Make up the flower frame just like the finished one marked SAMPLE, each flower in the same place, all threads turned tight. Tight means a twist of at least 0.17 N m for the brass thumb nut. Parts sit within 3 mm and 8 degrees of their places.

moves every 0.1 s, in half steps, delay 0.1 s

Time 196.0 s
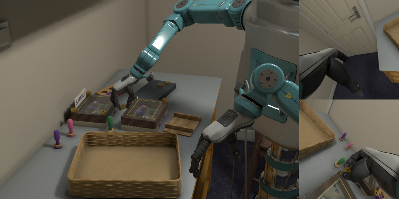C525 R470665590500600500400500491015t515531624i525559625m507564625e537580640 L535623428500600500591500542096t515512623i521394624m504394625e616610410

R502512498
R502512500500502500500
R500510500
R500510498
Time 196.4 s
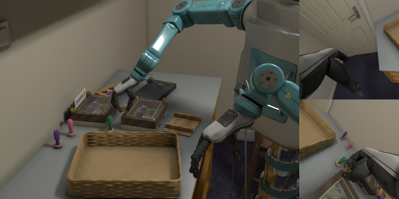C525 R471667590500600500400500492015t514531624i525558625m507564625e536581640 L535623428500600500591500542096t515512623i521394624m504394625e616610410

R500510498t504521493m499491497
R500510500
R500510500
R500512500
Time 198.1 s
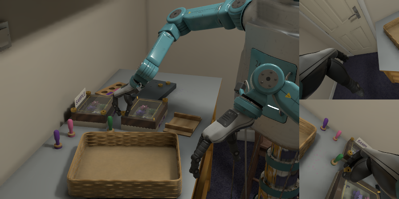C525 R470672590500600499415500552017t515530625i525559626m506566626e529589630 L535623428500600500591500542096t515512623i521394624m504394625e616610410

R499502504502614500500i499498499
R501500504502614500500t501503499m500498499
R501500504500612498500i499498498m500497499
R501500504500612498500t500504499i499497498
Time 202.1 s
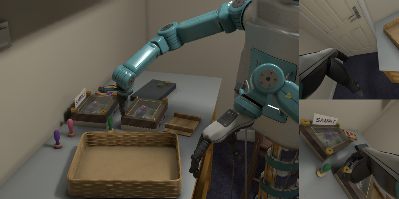C525 R470671590500600500479500598023t515529624i525566625m507567625e521597615 L535623428500600500591500542096t515512623i521394624m504394625e616610410

R502500500500386500500m500501500
R502500500498386500500t500498500i499502500
R500502502498386498500t500498500m500501500
R500500502500388498500t501504501i499495500m500496501
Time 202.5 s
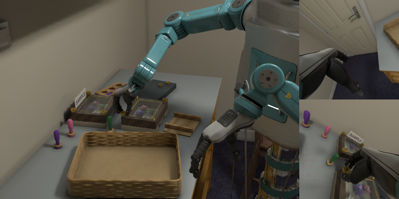C525 R471671590500600500419500559026t515527624i525568625m507568625e527591627 L535623428500600500591500542096t515512623i521394624m504394625e616609410

R500500500498388500500t501504500i499495500m500496500
R500498500498410500500i500495500m500495500
R500498502498454500500i500499499m500498499
R498500500498512500500t501508498i499495499m500495498
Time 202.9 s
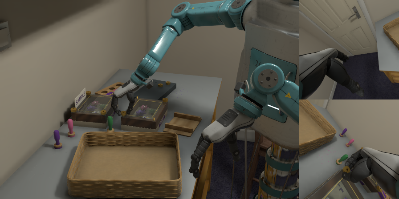C525 R471671591500600501400500492020t515530624i524565626m506565626e535583638 L535623428500600500591500542096t515512623i521394624m504394625e616609410

R500500498498570500500t501516495i498491497m499492496e477516476
R500500498500604500500t502518494i498491497m499491496
R498500498500614502500t502518494i498490497m499490496
R498498500500614502500
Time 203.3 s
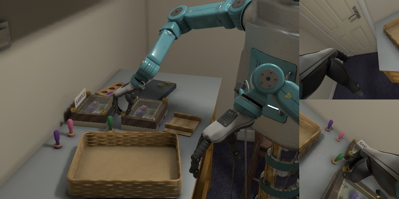C525 R471671590500600500409501543017t515532623i524564625m506564625e531586634 L535623428500600500591500542096t515512623i521394624m504394625e616610410

R498498500502614500500
R498500500502616500500t502518494e457534419
R500498500502614500500t502519493i499491497
R500498500502614500500
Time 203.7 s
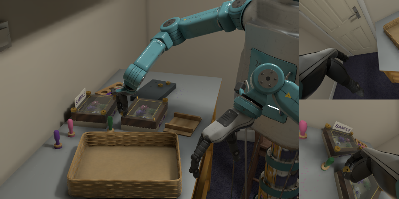C525 R470671590500600500471500596017t515532624i523563625m505563625e523595619 L535623428500600500591500542096t515512623i521394624m504394625e616609410

R500500500500614500500
R500498500500588500500t501510498i499496499m500496499
R502498500502542500500t500499500i499500500m500499500
R502500500502486500500i500501500m500501500
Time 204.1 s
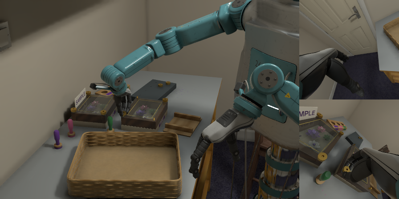C525 R470671590500600500540500591017t515532624i524564625m505564625e518600604 L535624428500600500591500542096t515512623i521394624m504394625e616609410

R502500500500430500500t500498500i500501500m500502500e510484549
R500500502500396500500i500502500m500502500
R500500502500386500500t500497500i500502500m500503500
R502500502500386500500
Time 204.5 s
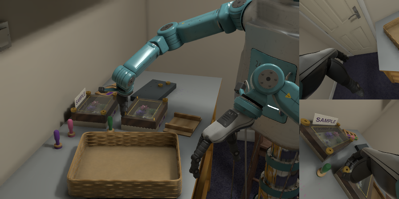C525 R470671590500600500489500599022t516529624i524566625m505566625e519598611 L535623428500600500591500542096t515512623i521394624m504394625e616610410

R502500500498386500500
R502500500498386500500t500498500e540456576
R502500502500386500500i500501500m501501500
R500500502500386500500t500504500i500495500m501496500
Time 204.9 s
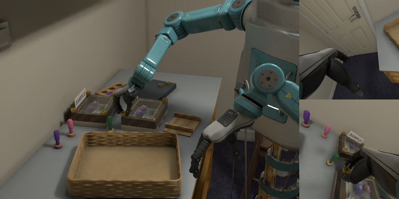C525 R471671590500600501413499550026t515526624i524568625m506568625e529588631 L535623428500600500591500542096t515512623i521394624m504394625e616609410

R500500502498386498500t500504500
R500498502498412500500i500495500m500495500
R500498500498456500500t500503501i500499500m500501500
Rt500505499i499495499m500497499
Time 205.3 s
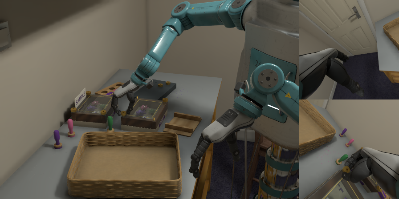C525 R471671591500600501400500493020t516530624i524565626m506565626e535583638 L535623428500600500591500542096t515512623i521394624m504394625e616610410

Rt501513496i498491497m500493497
R498500500498500500500t501513495m500491497
hold
Rt501513496i499491498m500492497
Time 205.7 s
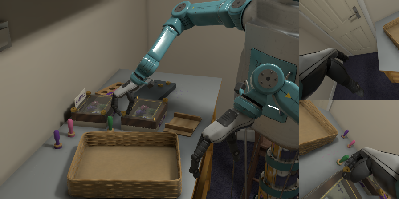C525 R471671591500600500400500491017t515532624i524563625m506564625e536583639 L535623428500600500591500542096t515512623i521394624m504394625e616610410

R500500500500526500500
R500498498500570500500
R500500498500602500500e463530456
R500500498502612500500t502515495m499492497
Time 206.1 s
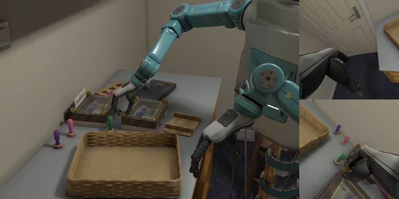C525 R470671590500600499403500523017t515531624i524562626m507564625e534585636 L535623428500600500591500542096t515512623i521394624m504394625e616610410

R500498498502614500500t503517495i498491497m499491497
R500500500502614500500t503520493i498490496m499490496
R500500500502614500500m500490496
R500498500502614500500t503521493e463530420
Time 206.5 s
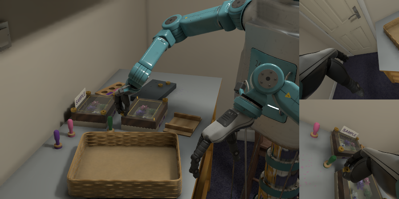C525 R470671590500600500452500588016t515531624i524562625m506563625e525593623 L535623428500600500591500542096t515512623i521394624m504394625e616609410

R500498500500614500500i498490497
R500498500500612500500
R502500498502588500500t501511497i499495499m500495498
R502500498502544500500t499500500i500499500m500499500
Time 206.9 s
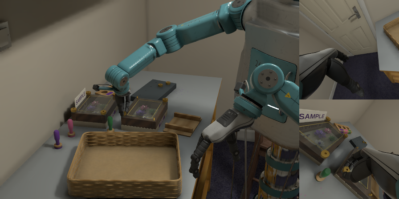C525 R470671590500600500537500593017t516532624i525563626m507563625e518600604 L535623428500600500591500542096t515512623i521394624m504394625e616609410

R502498500500486500500t499499500i500501500m500501500
R500500500500430500500t499498500m500501500
R500500500500396500500t500498499i499501499m500502499e518476572
R502500500500386500500t500497500i500502500m500503500
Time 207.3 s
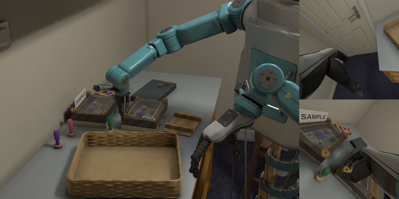C525 R470671590500600500511500599021t515529624i525565626m507565625e519600607 L535623428500600500591500542096t515512623i521394624m504394625e616609410

R502500500500386500500t500497500i500503500m500504500
R502500502500386500500t500498500m500502500
R502500502498386500500
R500500502498388498500t500499500i499501500e543452571
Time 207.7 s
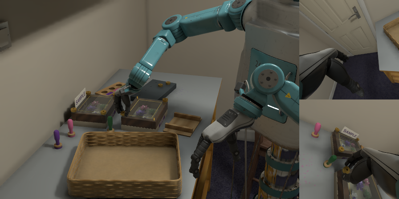C525 R470671590500600501433499574027t515526624i525568626m507569625e525593623 L535623428500600500591500542096t515512623i521394624m504394625e616610410

R500500502500388498500t500504501i499494500m500496501
R500500502498386500500
R500500502498412500500m500495500
R500500502498456500500t500501499i500497499m500498499
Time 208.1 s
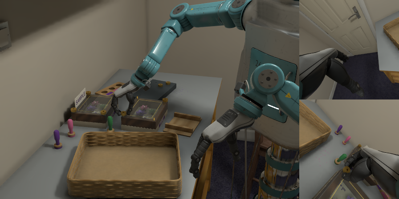C525 R471671591500600501400500502021t515529625i524565626m507566626e534584636 L535623428500600500591500542096t515512623i521394624m504394625e616609410

R498500500498512500500t501508498i499494498m499495498
R500500498498568500500t501515495i498491497m499492497
R498500498498604500500t502520493i498488496m499490495e463532456
R498500500500616500500
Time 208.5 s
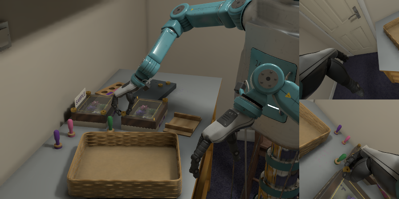C525 R471671590500600500402500522017t515532624i524564626m506565626e534585636 L535623428500600500591500542096t515512623i521394624m504394625e616609410

R498498500502616500500t503519493i498487496m500489495
R498498500502616500500m500489496
R498498500502618500500
R500498500502616500500e463532420
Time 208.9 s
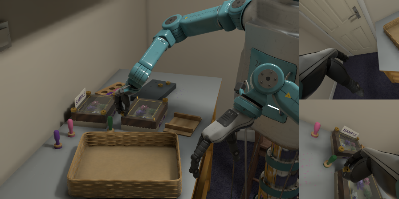C525 R470672590500600499451501587016t515532624i524562625m506563625e525593623 L535623428500600500591500542096t515512623i521394624m504394625e616609410

R500498500502614500500
R500498500502614502500
R502498500502588500500t501511497i499494498m500495498
R502498498500542500500t500501500i500501500m500499500
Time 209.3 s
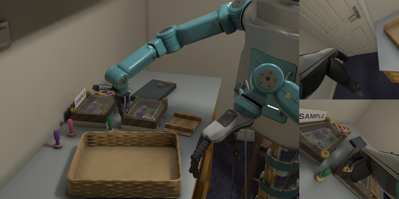C525 R470672590500600500532500595016t516532624i524562625m506563625e518600607 L535623428500600500591500542096t515512623i521394624m504394625e616610410

R502498500500486500500t500499500m500501500
R500500500500432500500t500498500i500501500m500501500e511484547
R500500500500398502500t500498500i500501500m500502500
R502500500500386500500t500498500i500502500m500503500
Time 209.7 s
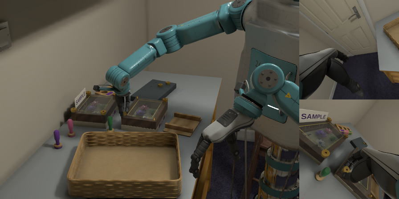C525 R470671590500600500511500599021t516529624i525565626m506565625e518599607 L535623428500600500591500542096t515512623i521394624m504394625e616610410

R502502502500386500500t500497500i500503500m500504500
R500500502500386500500i500504500m500502500e534460577
R502500500498388500500
R502500500498388498500t499499500i499501500
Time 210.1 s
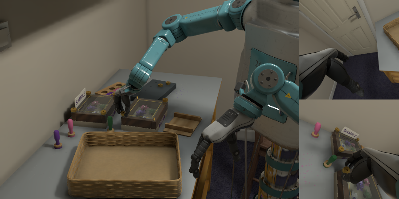C525 R470671590500600501433499574027t516526624i525568626m506568625e525593623 L535623428500600500591500542096t515512623i521394624m504394625e616610410

R500500502500388498500t499505500i499493500m500495500
R498500502498386500500i499493500
R498498502498412500500i500494500m500495500
R500498502498456500500t500501500i500497499m500499499
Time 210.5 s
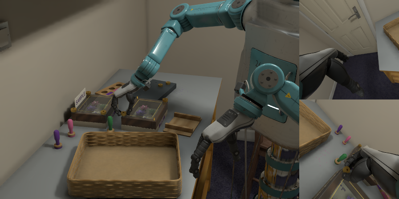C525 R471672590500600501400500496020t515530624i524565626m506565626e535583638 L535623428500600500591500542096t515512623i521394624m504394625e616609410

R500500500498488500500t501508498i499493498m500496498
R500500500t502516494i498490496m500492496
Rt502520493i498488496m500490496
hold
Ri498488496m500489496
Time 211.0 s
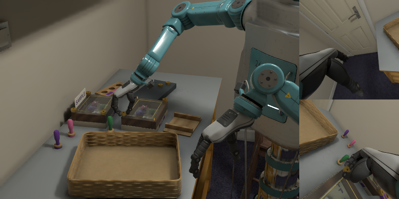C525 R471672590500600500400500491016t515532624i524563625m506564625e536583638 L535623428500600500591500542096t515512623i521394624m504394625e616609410

hold
Rt502513496i498491497m500493497
R500496500
Rm499493498
Ri499491498
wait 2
R500498500500546500500
R500498500500592500500e469526465
R500498498500612500500
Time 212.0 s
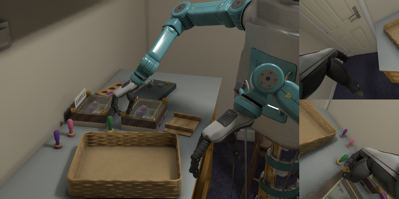C525 R471671591500600500400500503017t515531624i525563626m506564625e535584638 L535623428500600500591500542096t515512623i521394624m504394625e616609410

R500498498500616500500t502516495i498490496m500492496
R500498498502616500500t502518494m500491496
R500498498502614500500e456536421
R500498498502614500500t502519494i497490497
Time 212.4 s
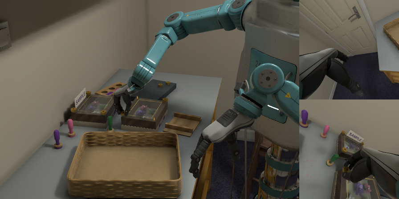C525 R470672590500600499435501576016t515531624i525562625m506563625e526592625 L535623428500600500591500542096t515512623i521394624m504394625e616610410

R500496498502614500500t502520493i497489496m500491496
R500498500502614500500
R502498500502608500500t502515495i499491497m500493497
R502496498500568500500t501505498i500497499m500498499
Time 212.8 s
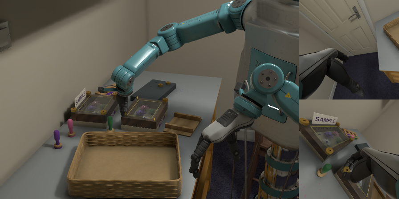C525 R470672590500600500512500599016t515531624i524562625m506563625e519599609 L535623428500600500591500542096t515512623i521394624m504394625e616610410

R502498498500518500500t500499500i500501500m500501500
R500498500500458500500t500499500i499502500m500501500e504486530
R500498500500410500500t500498500i499502500m500501500
R502498502500390500500t500498500i500502500m500502500
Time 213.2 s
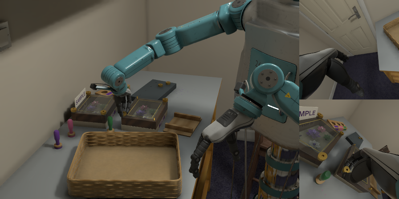C525 R470671590500600500529500596020t515530624i524564626m506565625e518600605 L535623428500600500591500542096t515512623i521394624m504394625e616610410

R504500501500386500500t500496500i500503500m500504500
R502502502500386500500m500503500
R502502500500388500500t500498500i500503500e537460574
R502500500500388500500
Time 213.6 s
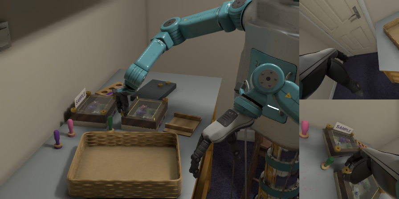C525 R470671590500600500449500586027t515526624i524567625m506568625e524594622 L535623428500600500591500542096t515512623i521394624m504394625e616610410

R500500502498388500500t500502501i500496500m500497500
R500500502498388498500t500504501i500494500m500495500
R500500502498394500500t500504500m500495500
R498498502498432500500i500499500m500498500
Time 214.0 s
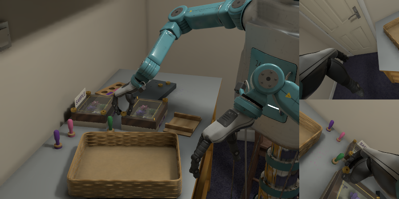C525 R471671590500600501402500521024t515527625i524565626m506566625e533585635 L535623428500600500591500542096t515512623i521394624m504394625e616609410

R500500502498482500500t501505499i499497499m500498499
R500502500498542500500t501513496i498493497m500494497
R498502498500590500500t502520493i498489496m500491496e469526465
R498500498500612500500t502520493i498489496m500491496
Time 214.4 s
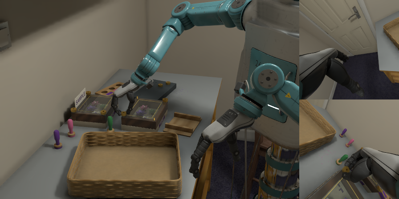C525 R471671590500600500400500504019t515531624i524564625m506565625e535584638 L535623428500600500591500542096t515512623i521394624m504394625e616609410

R498498498500616500500i498488497m500490496
R498500500500614500500
R498498500502614500500e456538421
R498498500502616500500i499490497m499491497
